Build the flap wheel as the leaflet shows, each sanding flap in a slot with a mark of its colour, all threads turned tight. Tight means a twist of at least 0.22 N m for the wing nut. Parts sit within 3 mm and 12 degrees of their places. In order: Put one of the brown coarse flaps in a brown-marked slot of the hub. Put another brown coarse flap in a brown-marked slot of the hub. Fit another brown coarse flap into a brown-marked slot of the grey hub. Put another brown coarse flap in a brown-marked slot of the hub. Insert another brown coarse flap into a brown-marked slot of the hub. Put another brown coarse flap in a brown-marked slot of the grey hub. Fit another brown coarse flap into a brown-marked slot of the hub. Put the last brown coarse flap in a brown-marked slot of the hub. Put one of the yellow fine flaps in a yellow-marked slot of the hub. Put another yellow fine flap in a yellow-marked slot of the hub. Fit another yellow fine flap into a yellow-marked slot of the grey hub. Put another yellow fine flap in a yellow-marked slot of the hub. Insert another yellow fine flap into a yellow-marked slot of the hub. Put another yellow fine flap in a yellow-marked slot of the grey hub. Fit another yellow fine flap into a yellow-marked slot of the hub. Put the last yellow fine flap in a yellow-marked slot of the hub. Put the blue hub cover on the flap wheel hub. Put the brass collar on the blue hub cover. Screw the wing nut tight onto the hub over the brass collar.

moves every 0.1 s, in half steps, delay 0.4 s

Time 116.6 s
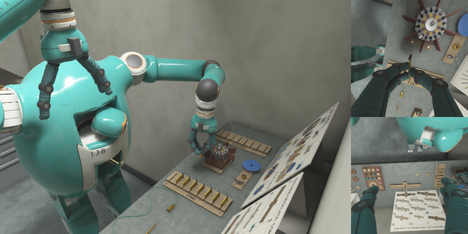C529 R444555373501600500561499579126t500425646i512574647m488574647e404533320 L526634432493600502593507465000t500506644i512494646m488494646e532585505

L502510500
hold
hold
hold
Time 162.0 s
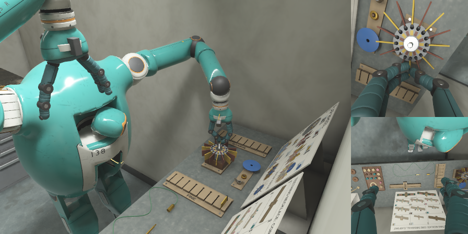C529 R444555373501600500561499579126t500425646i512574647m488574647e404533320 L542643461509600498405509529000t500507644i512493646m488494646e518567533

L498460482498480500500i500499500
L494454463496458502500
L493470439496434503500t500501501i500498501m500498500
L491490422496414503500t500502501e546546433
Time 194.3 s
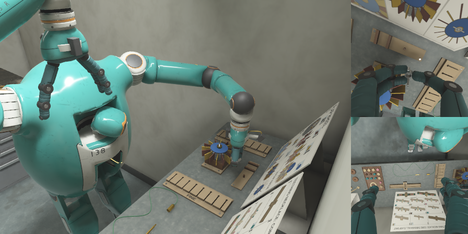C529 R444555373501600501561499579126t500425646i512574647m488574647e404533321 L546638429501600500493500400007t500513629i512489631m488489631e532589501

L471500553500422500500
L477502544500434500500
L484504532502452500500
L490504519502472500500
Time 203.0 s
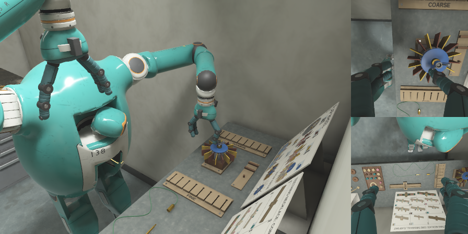C529 R443555373501600500561499579126t500425646i512574647m488574647e404533320 L524636458500600500577500436076t500548645i512455646m488455647e518570533

L506502450t500504500
L481500453t500505500
L459500471t500505500
L448500494t500504500
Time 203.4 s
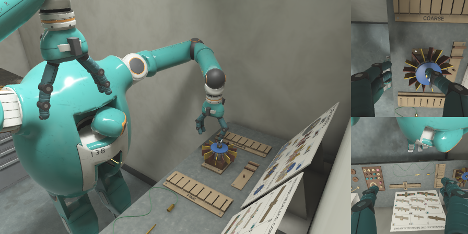C529 R444555373501600500561499579126t500425646i512574647m488574647e404533320 L533636458500600500577500436069t500541645i512455646m488455647e521574530

L455500521
L471500541t500499500
L496500548t500497500
L521500547t500495500
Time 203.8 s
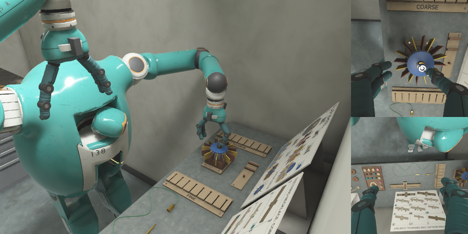C529 R444555373501600500561499579126t500425646i512574647m488574647e404533320 L529636451500600500578500437076t500548645i512455646m488455647e524578525

L543502529t500494500
L554502504
L547502475
L529500457e529538461
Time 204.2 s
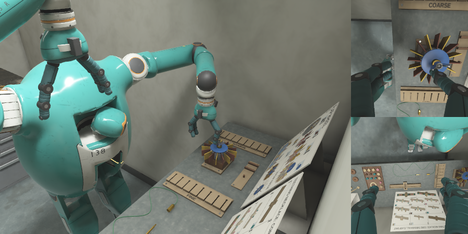C529 R444555373501600501561499579126t500425646i512574647m488574647e404533320 L524636458500600500577500436078t500550645i512455646m488455647e518570533

L502500452e527534459
L477500455t500504501e522528464
L457502475t500505501
L448502498
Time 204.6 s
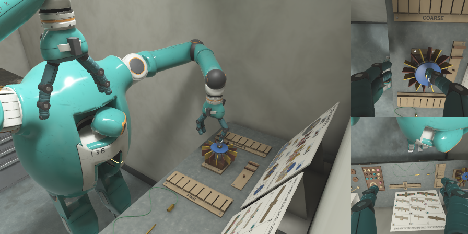C529 R444555373501600500561499579126t500425646i512574647m488574647e404533320 L533636458500600500577500436070t500542645i512455646m488455647e521574530

L457498523t500501500
L473500543
L500500550t500497499
L525500545t500495500
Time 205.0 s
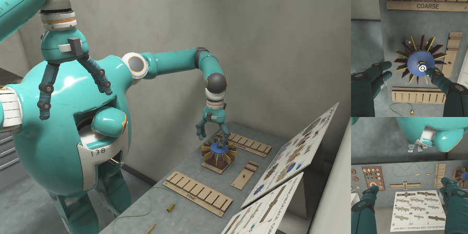C529 R444555373501600501561499579126t500425646i512574647m488574647e404533320 L528636451500600500578500437076t500548646i512455646m488455647e524578526

L545502526t500495500
L554502500t500497500
L544502473
L526500455
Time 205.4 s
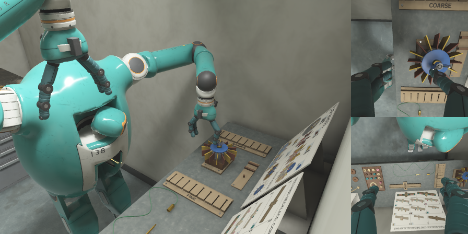C529 R443555373501600500561499579126t500425646i512574647m488574647e404533320 L524636459500600500577500436077t500549645i512455646m488455647e518570533

L498500451t500503500
L473500456t500504500
L455500476t500505500
L447500502
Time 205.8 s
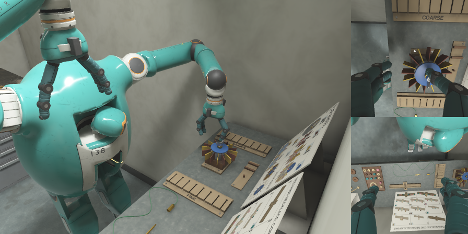C529 R444555373501600500561499579126t500425646i512574647m488574647e404533320 L533636457500600500577500436070t500542645i512455646m488455647e521575529

L458500529
L476500546
L504500549t500496500
L529502542
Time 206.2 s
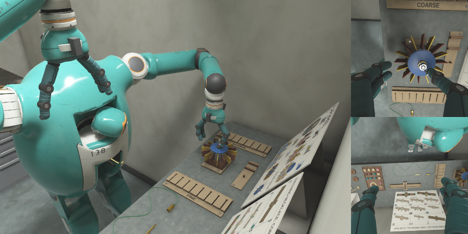C529 R444555373501600500561499579126t500425646i512574647m488574647e404533321 L526636451500600500577500437077t500549645i512455646m488455647e524578526

L546502522t500495500
L553502498
L542502471
L522500454t500502500
